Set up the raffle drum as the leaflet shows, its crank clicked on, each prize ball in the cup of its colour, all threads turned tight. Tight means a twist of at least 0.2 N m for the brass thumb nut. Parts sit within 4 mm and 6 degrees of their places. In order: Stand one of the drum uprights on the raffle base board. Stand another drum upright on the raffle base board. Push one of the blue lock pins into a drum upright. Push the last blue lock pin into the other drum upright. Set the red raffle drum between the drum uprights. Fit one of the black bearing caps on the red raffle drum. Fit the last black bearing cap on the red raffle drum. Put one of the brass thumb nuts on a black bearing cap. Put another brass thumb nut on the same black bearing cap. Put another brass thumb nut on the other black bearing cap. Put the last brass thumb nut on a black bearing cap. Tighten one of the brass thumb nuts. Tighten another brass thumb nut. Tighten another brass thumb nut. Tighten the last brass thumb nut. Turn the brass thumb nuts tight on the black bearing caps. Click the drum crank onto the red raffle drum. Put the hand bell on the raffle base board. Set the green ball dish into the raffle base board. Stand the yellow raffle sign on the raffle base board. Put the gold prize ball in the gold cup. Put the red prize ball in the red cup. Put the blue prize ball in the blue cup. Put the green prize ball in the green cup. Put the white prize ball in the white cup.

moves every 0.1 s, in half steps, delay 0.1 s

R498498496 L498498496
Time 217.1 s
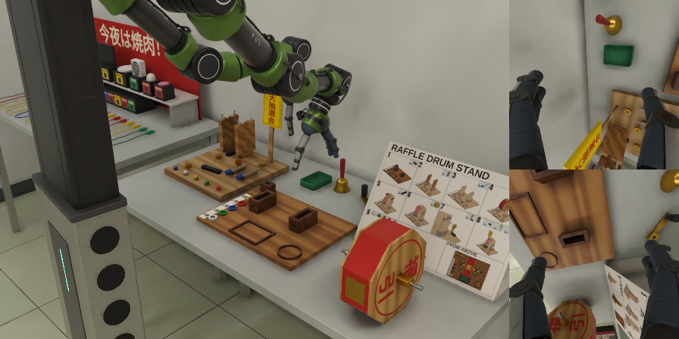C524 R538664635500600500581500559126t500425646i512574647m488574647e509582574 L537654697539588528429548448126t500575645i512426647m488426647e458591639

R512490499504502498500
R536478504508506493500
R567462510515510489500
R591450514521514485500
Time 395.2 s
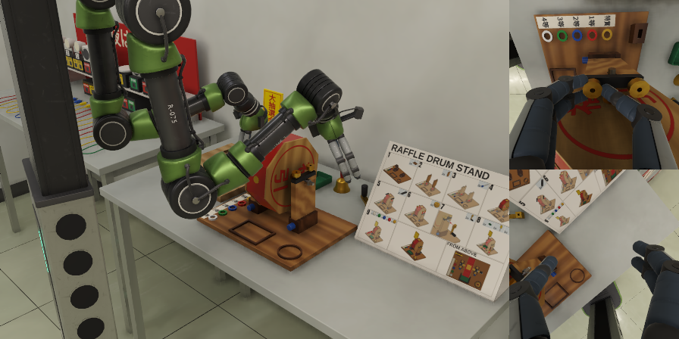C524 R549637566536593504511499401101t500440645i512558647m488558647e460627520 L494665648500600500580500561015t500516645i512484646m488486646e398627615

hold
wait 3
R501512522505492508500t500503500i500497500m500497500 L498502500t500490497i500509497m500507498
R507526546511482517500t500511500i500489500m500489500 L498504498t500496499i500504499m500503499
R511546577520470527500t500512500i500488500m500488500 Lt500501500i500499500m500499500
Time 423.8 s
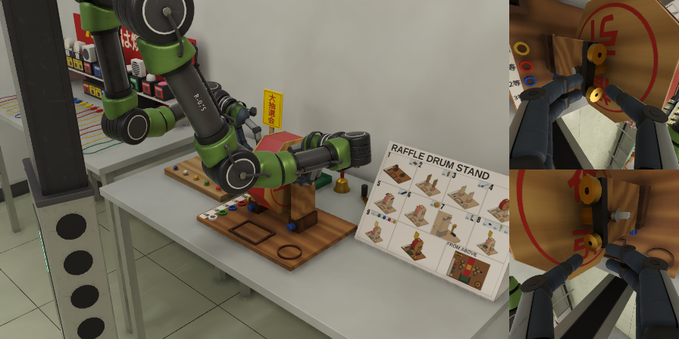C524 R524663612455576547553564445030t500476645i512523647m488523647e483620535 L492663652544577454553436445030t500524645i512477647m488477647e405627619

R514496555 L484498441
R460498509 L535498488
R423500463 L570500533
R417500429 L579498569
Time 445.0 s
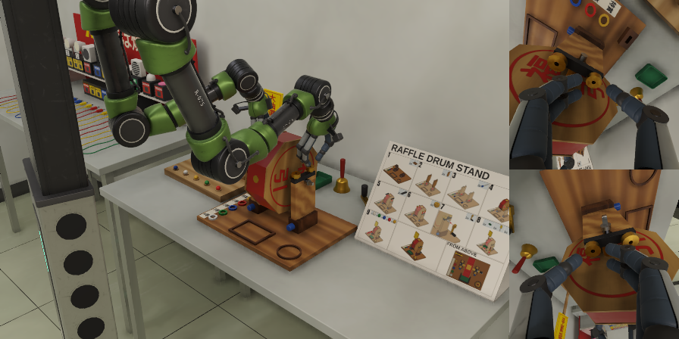C524 R535659626480597515421494439031t500475645i512523647m488524647e475621544 L503659659518598490537503593032t500525645i512476647m488476647e409627619

hold
R498500498
hold
hold
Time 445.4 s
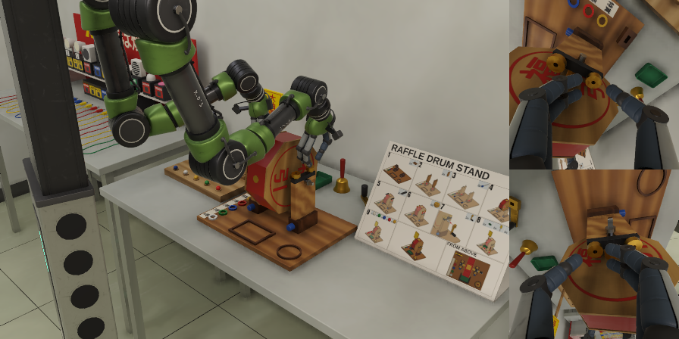C524 R535659626485598513425498434031t500475645i512523647m488524647e474621543 L503659659517598490538503593032t500525645i512476647m488476647e409627619

hold
R496508500 L500506498500490500500
R494518502 L502512496500478500500
R494526502 L502518496500470500500
R494526502 L504522494502468500500
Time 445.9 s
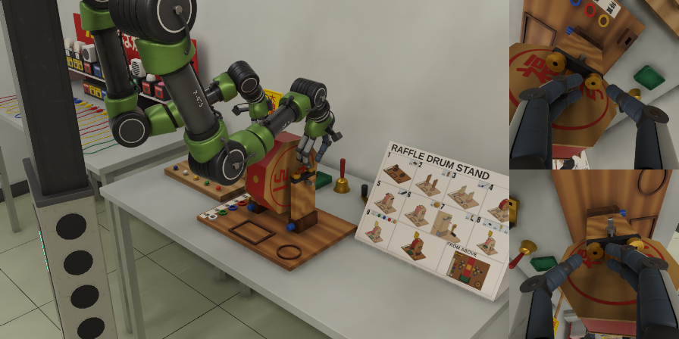C524 R535661627485598513425498434031t500475645i512523647m488524647e474621543 L503661659518598491531503595032t500525645i512476647m488476647e409627619

R494524502 L504526496502476500500
R494518502 L504526496
R496512500 L502520496500494500500
hold
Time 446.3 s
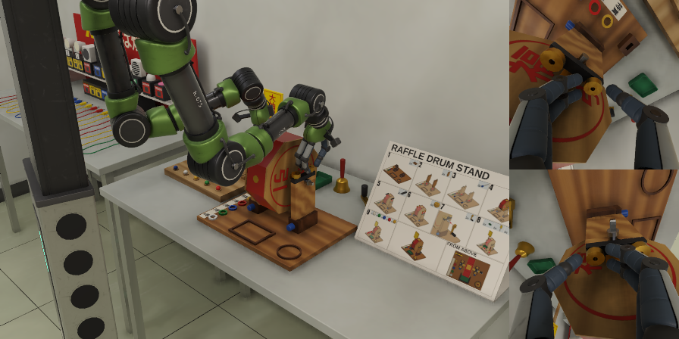C524 R534665627485598513425498434031t500475645i512523647m488524647e473621543 L504665658519598494519502598032t500525645i512476647m488476647e410627619

hold
Ri500501500
Ri500501500
hold
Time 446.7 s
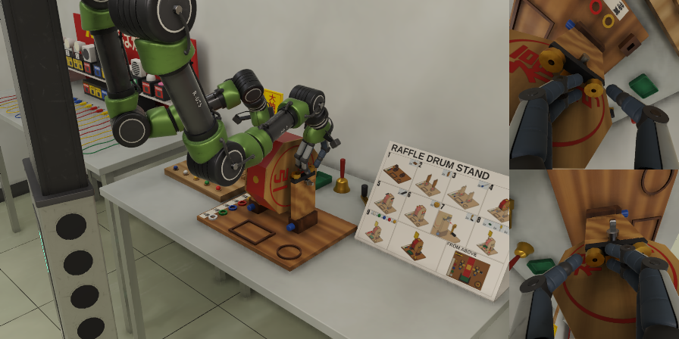C524 R534666627485598513425498434031t500475645i512523647m488524647e473621543 L504666658519598494518502598031t500525645i512477646m488476647e410627619

hold
hold
R498500500i500501500
hold
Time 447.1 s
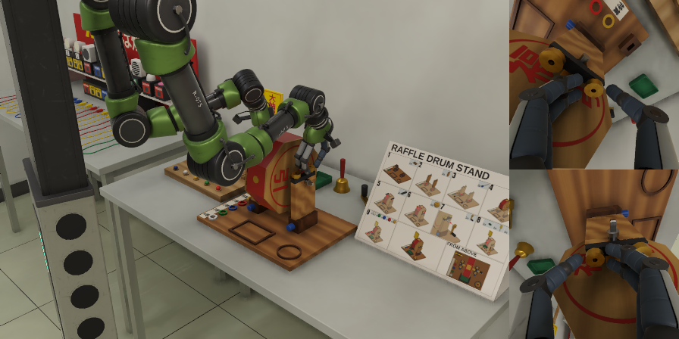C524 R534666627485598513425498434031t500475645i512523647m488524647e473621543 L504666658519598494518503598031t500525645i512477646m488476647e410627619

hold
R500500500t500508500i500492500m500491500 Lt500492500i500508500m500509500
Rt500512500i500489500m500488500 L500502500t500489500i500512500m500513500
R500500500500502500500t500511500i500488500m500488500 Lt500489500i500512500
